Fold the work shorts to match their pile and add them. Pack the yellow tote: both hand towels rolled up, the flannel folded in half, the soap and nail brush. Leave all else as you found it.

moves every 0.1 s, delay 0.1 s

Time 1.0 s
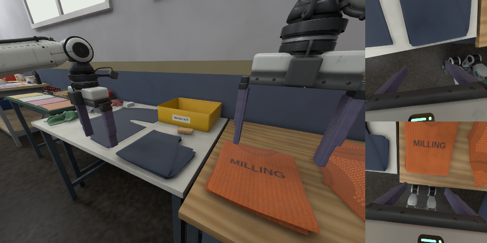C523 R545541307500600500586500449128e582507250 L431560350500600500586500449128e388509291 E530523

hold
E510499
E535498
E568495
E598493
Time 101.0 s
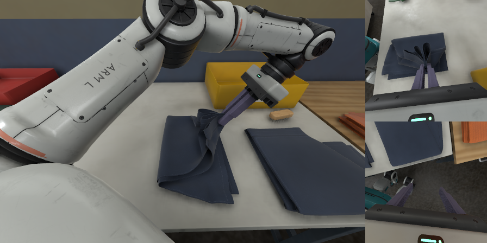C540 R603546246500600500593500463090e613504176 L530570333444583500499500600010e496508312 E536540

L511505500500500493500
L510505501500500493515
L507503501500500496508
hold
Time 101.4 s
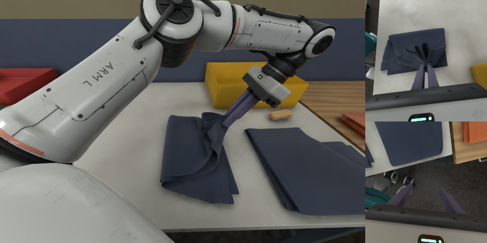C540 R603546246500600500593500463090e613504176 L534573333451587500499500600010e495508313 E536540

hold
hold
hold
L500500500500500500518
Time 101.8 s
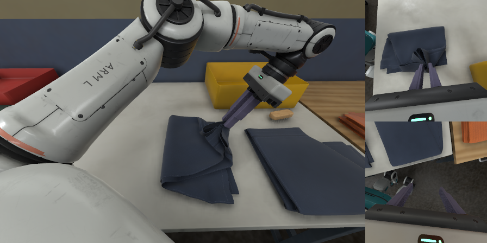C540 R603546246500600500593500463090e613504176 L535573333452588500499500600018e495508313 E536540

hold
hold
hold
hold
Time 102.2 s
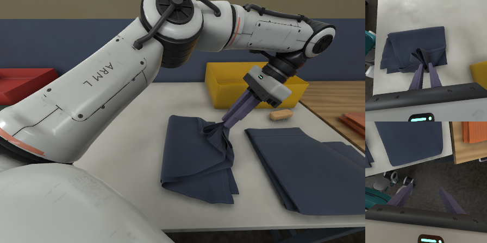C540 R603546246500600500593500463090e613504176 L535573333452588500499500600028e495508313 E536540

hold
L500500500500500500517
hold
hold
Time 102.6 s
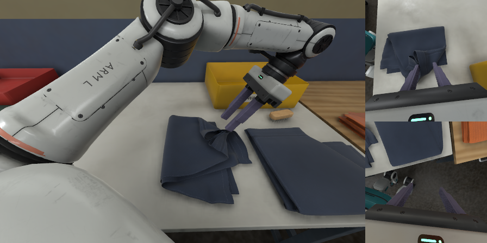C540 R603546246500600500593500463090e613504176 L535573333452588500499500600053e495508313 E536540

hold
L500500500500500500518
hold
hold
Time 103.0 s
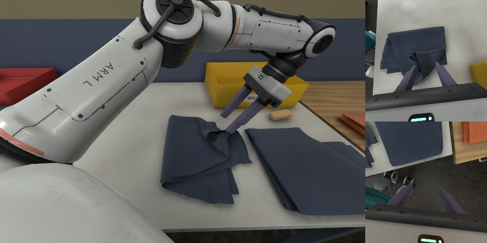C540 R603546246500600500593500463090e613504176 L535573333452588500499500600071e495508313 E536540

hold
L500498500
L500489499500500496500e492487500
L501478499500500493500e484478499
L501473499500500491500e481478501
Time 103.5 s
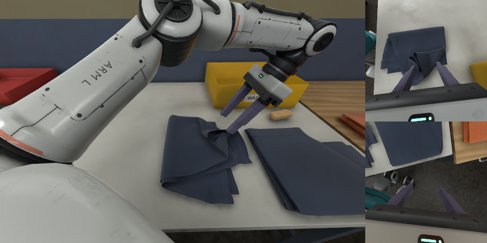C540 R603546246500600500593500463090e613504176 L535571332454589500500500600071e494506313 E536540

L501473499500500491500
L502473499500500491500
L502474498500500492500
L501484499500500495500
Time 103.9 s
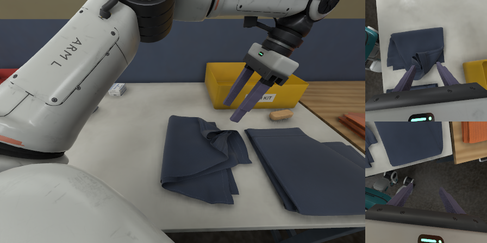C540 R603546246500600500593500463090e613504176 L536559332467594500500500600071e486497313 E536540

L500495500
hold
hold
hold
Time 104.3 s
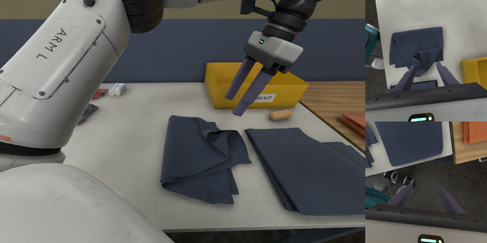C540 R603546246500600500593500463090e613504176 L536555332471596500500500600071e483495313 E536540

L500500500
L492503499500500498493
L478508497500500494500
L467511495500500491487e444479508
L464512494500500490500e442475498
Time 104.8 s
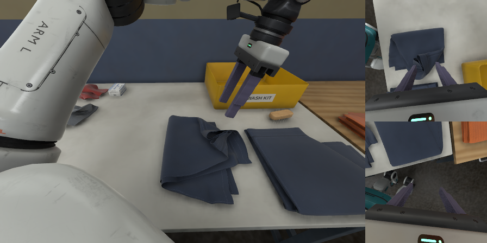C540 R603546246500600500593500463090e613504176 L530558331476597500500499600057e475493316 E536540

L464511493500500490494e443479494
L464512493499500490500e444486494
L464512493499500490494e444493494
L464512493500500491500e444500494
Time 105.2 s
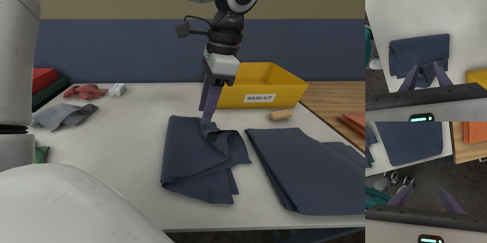C540 R603546246500600500593500463090e613504176 L514563329492600501500499600045e450484315 E536540

L473515495500500493500e459503495
L489519497e486501498
L500522499e505499500
L504524500e512498501
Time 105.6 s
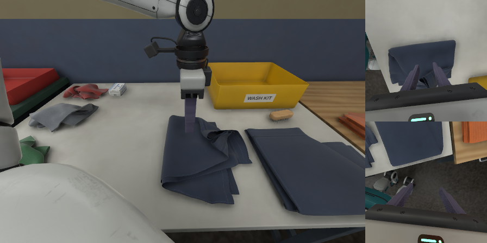C540 R603546246500600500593500463090e613504176 L506570327501600500500500600046e433484313 E536540

L503524501e512498501
L503523501e512498501
L503523500e511501503
L503523500499500500500e510504506
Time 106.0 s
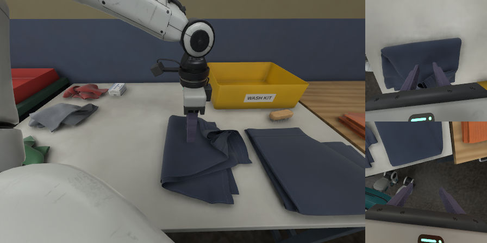C540 R603546246500600500593500463090e613504176 L507581327500600500500500600046e439483313 E536540

L506517501499500500505e511504506
L510508502e513501502
L513502501501500499510e514498499
L513501500e514497497
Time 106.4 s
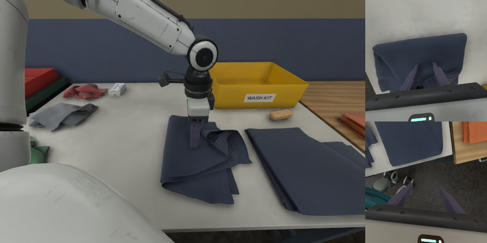C540 R603546246500600500593500463090e613504176 L510587327500600499500501600046e444484315 E536540

L513501501501500500506e514498498
L513501501500500500500e513500500
L513500501500500500510
L512500503
